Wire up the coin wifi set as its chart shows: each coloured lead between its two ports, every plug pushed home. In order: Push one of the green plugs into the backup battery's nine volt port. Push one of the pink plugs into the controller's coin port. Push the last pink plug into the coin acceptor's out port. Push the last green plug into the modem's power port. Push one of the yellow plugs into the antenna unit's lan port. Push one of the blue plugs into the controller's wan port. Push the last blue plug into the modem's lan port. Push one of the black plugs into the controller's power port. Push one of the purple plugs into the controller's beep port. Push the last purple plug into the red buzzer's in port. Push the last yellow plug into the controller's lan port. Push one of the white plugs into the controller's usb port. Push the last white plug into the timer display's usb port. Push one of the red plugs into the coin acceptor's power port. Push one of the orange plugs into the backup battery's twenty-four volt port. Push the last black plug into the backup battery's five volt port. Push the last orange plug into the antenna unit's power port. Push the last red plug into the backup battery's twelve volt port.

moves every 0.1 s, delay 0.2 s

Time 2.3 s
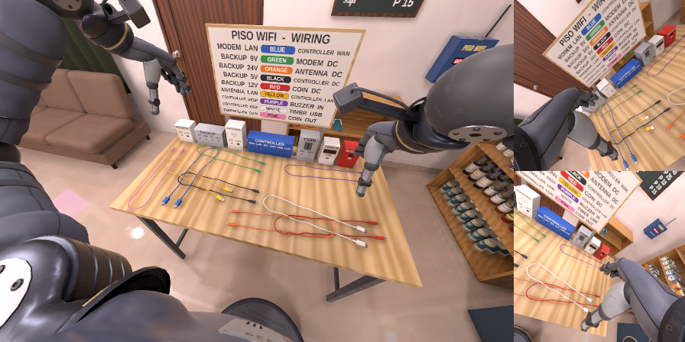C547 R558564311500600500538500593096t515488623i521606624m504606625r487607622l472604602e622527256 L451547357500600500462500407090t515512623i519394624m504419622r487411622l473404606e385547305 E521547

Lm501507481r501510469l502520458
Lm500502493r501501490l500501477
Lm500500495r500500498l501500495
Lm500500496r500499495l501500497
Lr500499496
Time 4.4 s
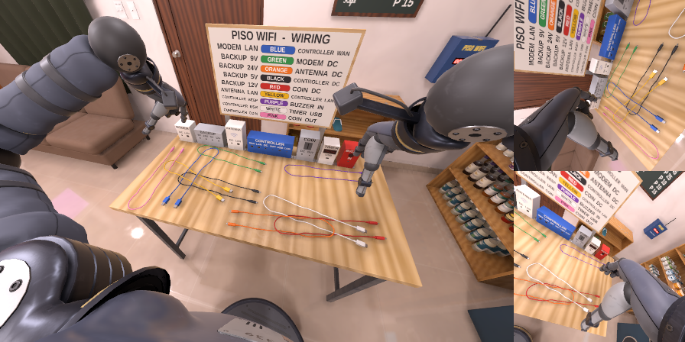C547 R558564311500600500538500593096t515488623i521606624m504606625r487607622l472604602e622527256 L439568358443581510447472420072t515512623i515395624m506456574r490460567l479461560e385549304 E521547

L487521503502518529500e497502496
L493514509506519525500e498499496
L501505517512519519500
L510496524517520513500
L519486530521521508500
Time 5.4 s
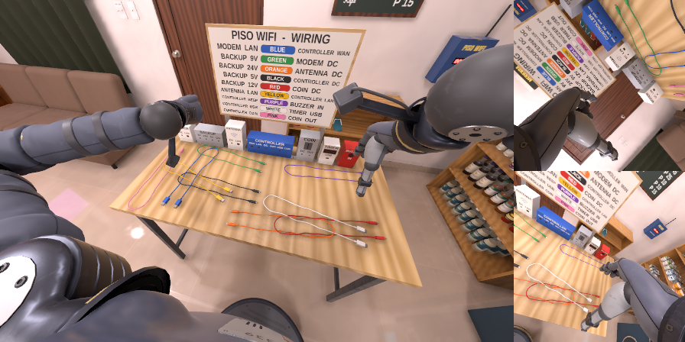C547 R558564311500600500538500593096t515488623i521606624m504606625r487607622l472604602e622527256 L446563379438515577422473443072t515512623i515395624m506456574r490460567l479461560e383551302 E521547

L542457502527528504500
L544461492526529507500
L544467484524529511500
L544475477522529515500
L542486471521528518500
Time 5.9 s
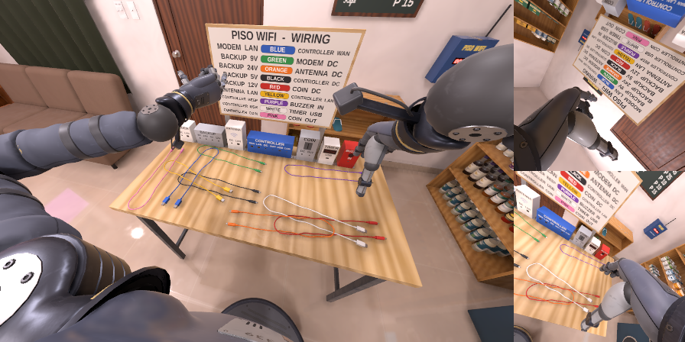C547 R558564311500600500538500593096t515488623i521606624m504606625r487607622l472604602e622527256 L472538379489466593403484483072t515512623i515395624m506456574r490460567l479461560e381552299 E521547

L539497468520527521500
L534508467518526524500
L529520467516524528500
L522531469514521530500
L515539473512519532500
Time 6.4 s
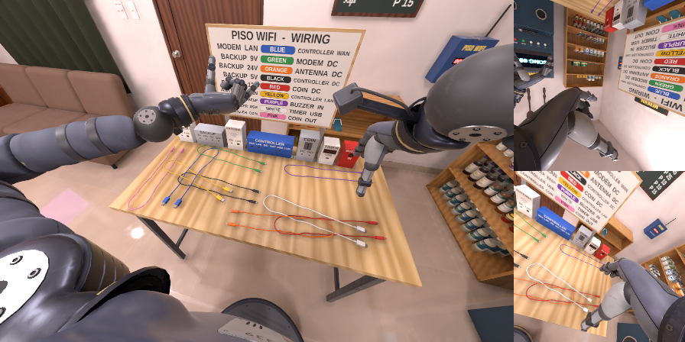C547 R558564311500600500538500593096t515488623i521606624m504606625r487607622l472604602e622527256 L492536363543444571414451514072t515512623i515395624m506456574r490460567l479461560e380553297 E521547

L506547478511516534500
L497554484511513536500
L489558489511511537500
L481559495511510539500
L474560500511509540500
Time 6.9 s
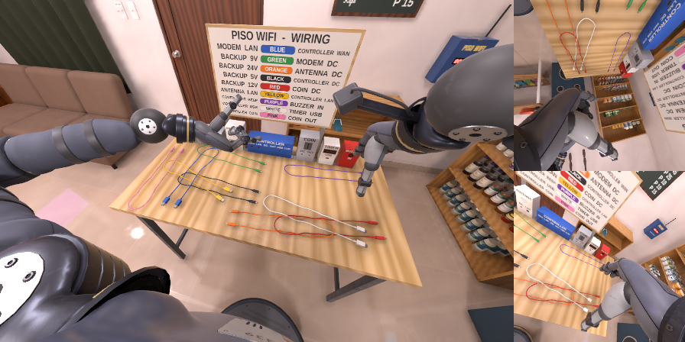C547 R558564311500600500538500593096t515488623i521606624m504606625r487607622l472604602e622527256 L498562350587473541464408516072t515512623i515395624m506456574r490460567l479461560e379552294 E521547

L469558504511508540500
L466554506512508539500
L464548508512508538500
L463542509511508537500
Re500500500 L463535510510509535500e506498511
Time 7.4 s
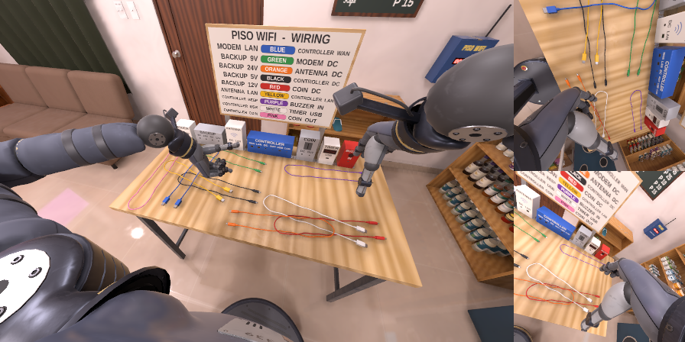C547 R558564311500600500538500593096t515488623i521606624m504606625r487607622l472604602e622527256 L482595350591532526534406494072t515512623i515395624m506456574r490460567l479461560e379553295 E521547

L465529510509509533500
L467522511509508530500
L470519509507508528500
L472514509507507526500
L475509509506507524500
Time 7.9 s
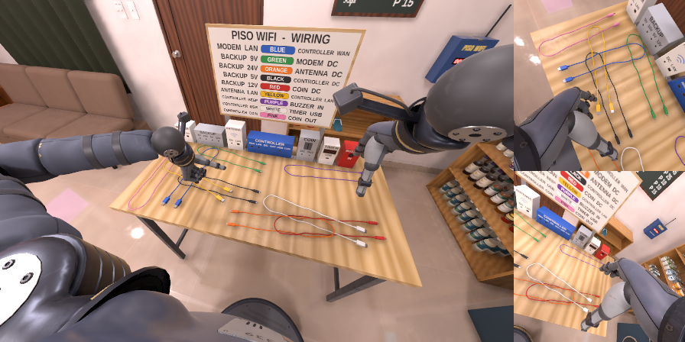C547 R558564311500600500538500593096t515488623i521606624m504606625r487607622l472604602e622527256 L460614356559577523580448469072t515512623i515395624m506456574r490460567l479461560e382553301 E521547

L478506508505506522500
L481503507505505519500e506498510
L485501506504504517500
L487500505504503514500
L489500504503502511500
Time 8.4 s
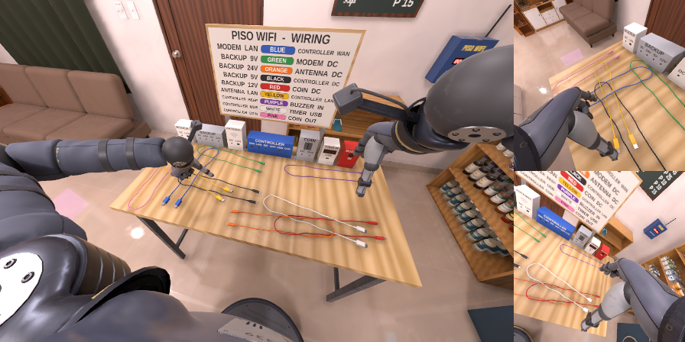C547 R558564311500600500538500593096t515488623i521606624m504606625r487607622l472604602e622527256 L449617361532591527588482457072t515512623i515395624m506456574r490460567l479461560e384554304 E521547

L492499504502502509500
L494499503502502507500
hold
L499500500
hold
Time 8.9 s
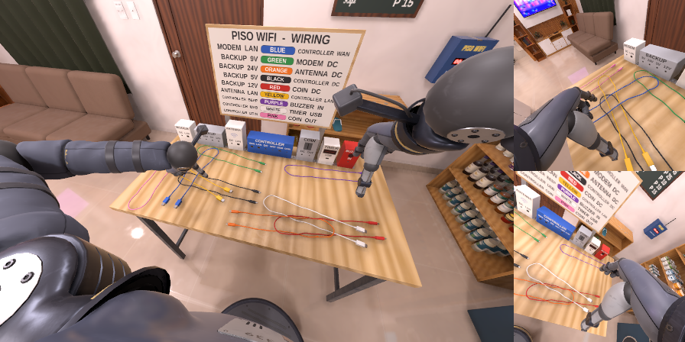C547 R558565311500600500538500593096t515488623i521606624m504606625r487607622l472604602e622527256 L443617363517594530588500453072t515512623i515395624m506456574r490460567l479461560e386554306 E521547

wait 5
Rm500498500
Ri498500500m500481499r500489501l500498501
Ri496500500m500456485r500458494l502476507
Ri495500500m502445462r502437467l506446496 L500500500500500501500
Rm502460457r503450448l507440468
Ri498500500m502483470l505463455
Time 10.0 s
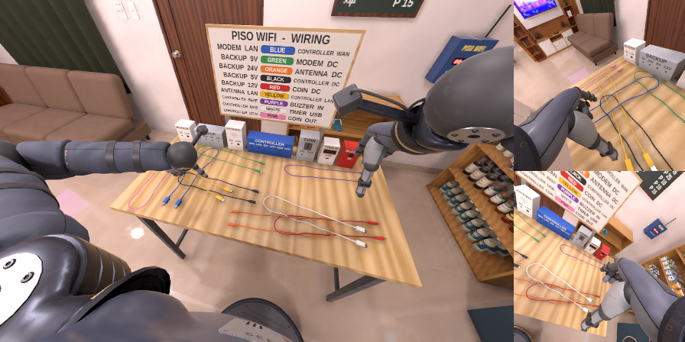C547 R558564311500600500538500593080t515488623i517606624m504560608r488561613l474576609e622527256 L443617363516594530588500453072t515512623i515395624m506456574r490460567l479461560e386554306 E521547

Rl501490465
Rm500499494l500500486
Rm500500495r500501495l500501494
hold
hold
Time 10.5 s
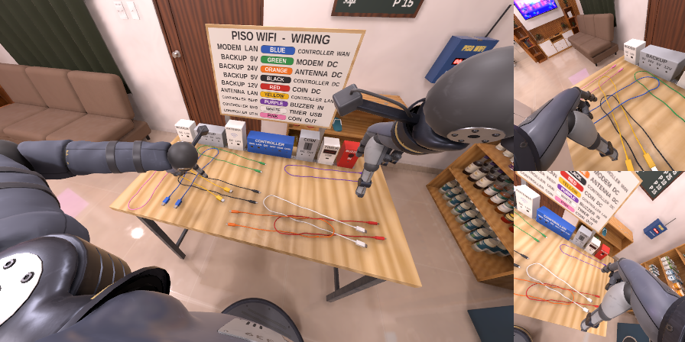C547 R558564311500600500538500593072t515488623i515605624m506543576r490539569l478539562e622527256 L443617363516594530588500453072t515512623i515395624m506456574r490460567l479461560e386554306 E521547

hold
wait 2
R500499501501499500500
R500499505503498500500
R500498508504497500500
R500497512506496500500
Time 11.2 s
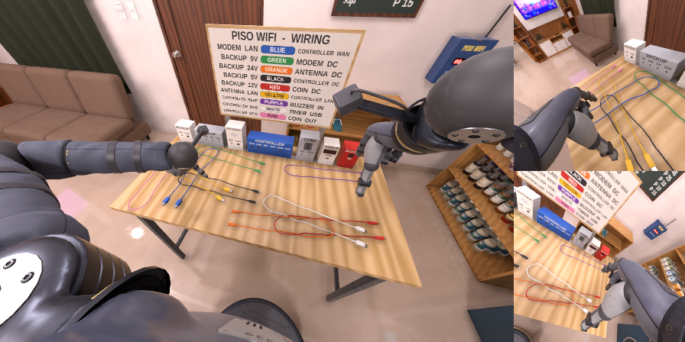C547 R558564312500600501537499593072t515488623i515606624m506543574r490540566l479539560e622527256 L443617363516594530588500453072t515512623i515395624m506456574r490460567l479461560e386554306 E521547

R500495515508495500500
R500494518510493499500
R501492520512491498500e505503493
R501489522514490497500e505501492
R501486523517489496500e506504492
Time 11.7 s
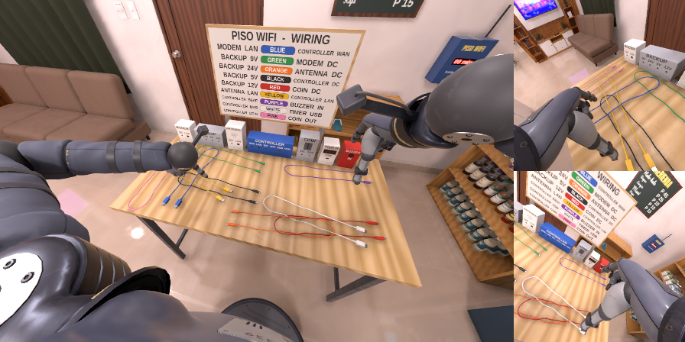C547 R558562320501599515527486595072t515488623i515606624m506543574r490540566l479539560e623529255 L443617363516594530588500453072t515512623i515395624m506456574r490460567l479461560e386554306 E521547

R501484524518488494500e508506492
R502483524519486492500e507508492
R502480523521485490500e508508490
R501478520522484487500e508509490
R500477517523484484500e508509490
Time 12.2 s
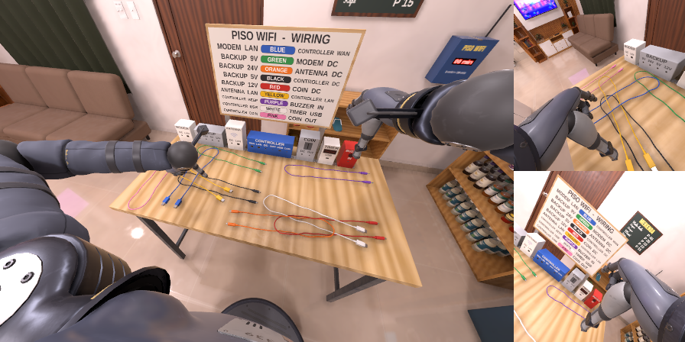C547 R559552335505587549499451587072t515488623i515606624m506543574r490540566l479539560e627531250 L443617363516594530588500453072t515512623i515395624m506456574r490460567l479461560e386554306 E521547

R499477514524483481500e508509489
R498477510525483477500e508509488
R497479505526483474500e508509487
R495483501526482471500e508510486
R492488496525482468500e508510486
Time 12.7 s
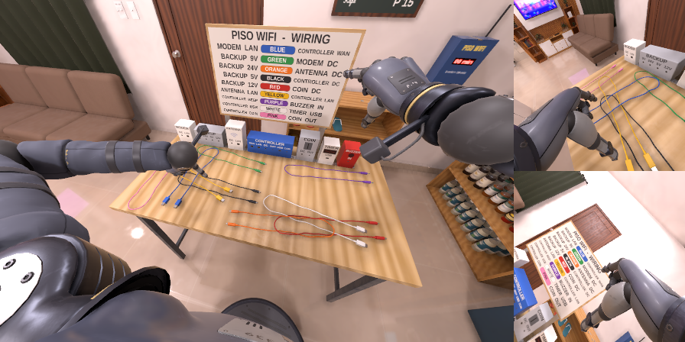C547 R559539343513559580457431558072t515488623i515606624m506543574r490540566l479539560e630535246 L443617363516594530588500453072t515512623i515395624m506456574r490460567l479461560e386554306 E521547

R491494492525483465500e508511486
R490501488525484462500e507510486
R490510485524484460500e507511485
R490520482523483458500e506511485
R493529481522483457500e506510484
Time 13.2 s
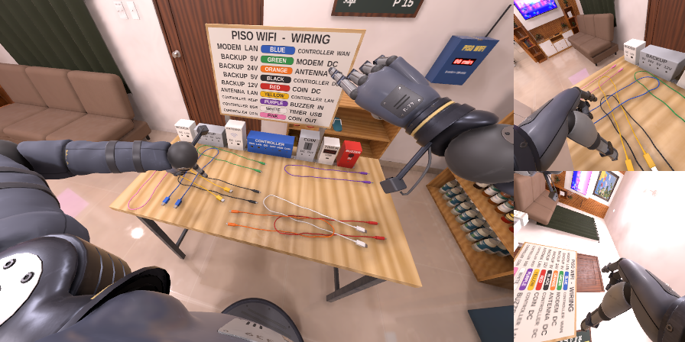C547 R554534340506510599408462509072t515488623i515606624m506543574r490540566l479539560e634539239 L443617363516594530588500453072t515512623i515395624m506456574r490460567l479461560e386554306 E521547

R496538480520484455500
R501546480518484454500
R506552479516484453500
R514557480514484453500
R521560481511484453500e503507485
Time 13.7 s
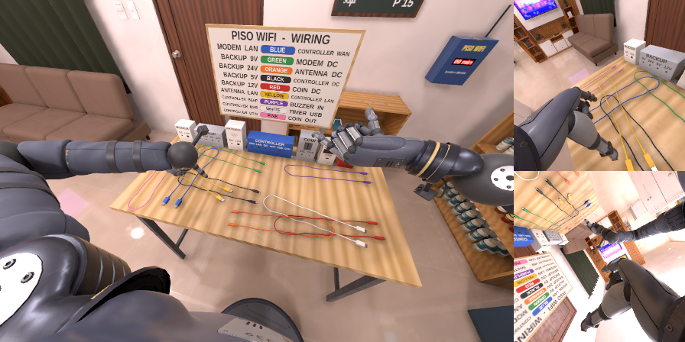C547 R550556328466483592417552479072t515488623i515606624m506543574r490540566l479539560e637546228 L443617363516594530588500453072t515512623i515395624m506456574r490460567l479461560e386554306 E521547

R529562481508485453500e502508486
R537562481506485454500e502506485
R543558481504486455500e501504486
R549555480501487456500e501505486
R553549480498488458500
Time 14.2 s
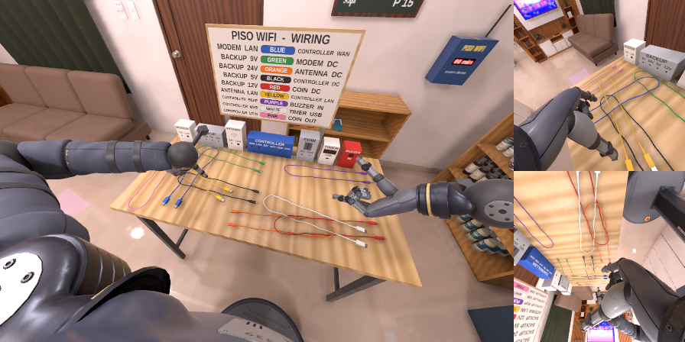C547 R563586318438509578484596477072t515488623i515606624m506543574r490540566l479539560e638549221 L443617363516594530588500453072t515512623i515395624m506456574r490460567l479461560e386554306 E521547

R556542480496489460500
R558535479494490461500
R558528479493492463500
R556521479492494466500
R553515478491495469500
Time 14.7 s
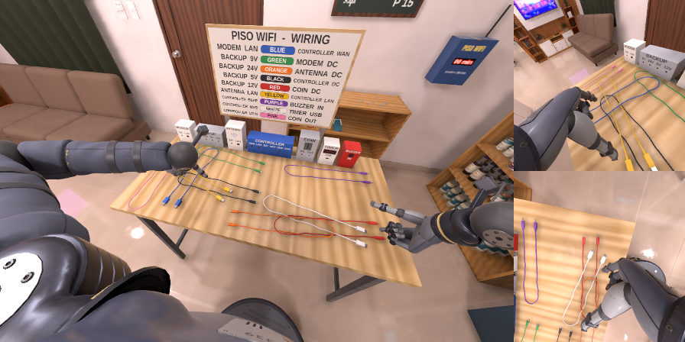C547 R596613304450562561563574476072t515488623i515606624m506543574r490540566l479539560e639551211 L443617363516594530588500453072t515512623i515395624m506456574r490460567l479461560e386554306 E521547

R549510478491496472500
R545506480491497474500
R540503481491498477500
R534500483492499480500
R529498484493500483500
